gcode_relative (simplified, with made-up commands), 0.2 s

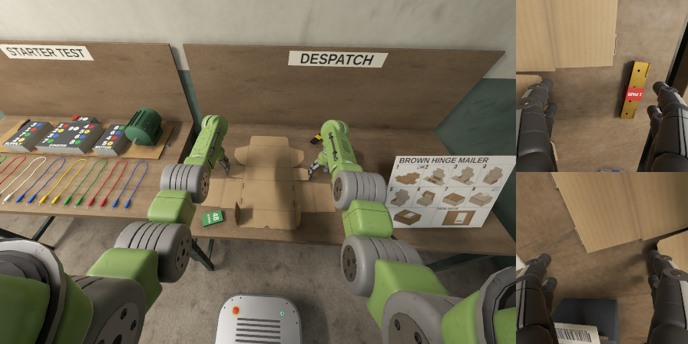R 652 -283 840, -5 -15 -99, 33 93 -16, 126, tips 18 -74 147, 18 68 149, -18 74 147, -18 -74 147. L 670 244 843, -1 21 -98, -1 98 21, 126, tips 18 74 147, 18 -72 147, -18 -72 147, -18 74 147. Base. Camera 110 3 1559, 60 3 -80, 5 -100 0

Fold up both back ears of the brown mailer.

T1 G91 G1 X-2.6 Y7.5 Z7.7 A0.0 B0.0 C-0.7 S126.1
T1 M100 (index) 0.0 2.3 -1.8
T2 G91 G1 X3.2 Y2.4 Z7.7 A0.0 B0.0 C-0.5 S126.1
T2 M100 (index) 0.0 -1.1 -0.4
